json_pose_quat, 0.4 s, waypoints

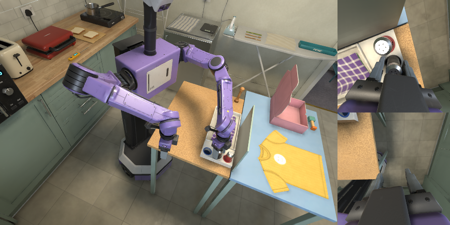R 439 -271 182, 0 0 -100, 50 -87 0, 62. L 611 -22 56, 17 -3 -98, -17 -98 0, 50. Base. Camera 702 -623 923, -41 53 -74, 73 68 8
{"right": {"position": [0.439, -0.271, 0.182], "rotation": [0.001, -0.967, -0.256, 0.000], "gripper": 0.062}, "left": {"position": [0.611, -0.022, 0.056], "rotation": [0.008, 0.992, -0.087, 0.089], "gripper": 0.050}, "base": [0.000, 0.000, 0.000]}

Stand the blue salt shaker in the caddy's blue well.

{"left": {"position": [0.610, -0.021, 0.099]}}
